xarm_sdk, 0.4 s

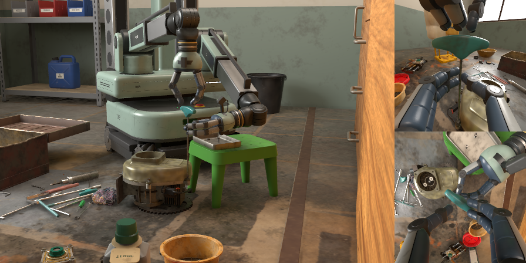R 660 -236 368, 0 0 -100, 69 72 0, 25, tips 0 -21 146, 12 20 147, -12 20 147. L 660 -228 276, -8 -99 -11, -100 8 0, 0, tips 0 9 146, 12 -8 147, -12 -8 147. Camera 1989 -900 585, -87 45 -21, 46 89 0
right.set_servo_cartesian([659.8, -236.1, 368.2, -179.8, -0.1, 136.0])
right.set_gripper_position(167)
right.move_thumb(0.0, -21.5, 145.8)
right.move_index(11.5, 20.5, 146.6)
right.move_middle(-11.5, 20.4, 146.8)
left.set_servo_cartesian([659.6, -228.1, 275.9, -179.9, -83.8, -94.9])
left.set_gripper_position(2)
left.move_thumb(0.0, 9.2, 145.6)
left.move_index(11.5, -8.0, 146.9)
left.move_middle(-11.5, -8.4, 146.7)

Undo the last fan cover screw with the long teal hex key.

right.set_servo_cartesian([659.2, -236.8, 368.2, -179.8, -0.1, 76.7])
right.set_gripper_position(171)
right.move_thumb(0.0, -21.6, 145.8)
right.move_index(11.5, 20.6, 146.6)
right.move_middle(-11.5, 21.0, 146.9)
left.set_servo_cartesian([659.6, -228.2, 276.1, -179.9, -83.8, -94.9])
left.set_gripper_position(0)
left.move_thumb(0.0, 3.3, 143.3)
left.move_index(11.5, -3.8, 145.1)
left.move_middle(-11.5, -3.7, 144.7)
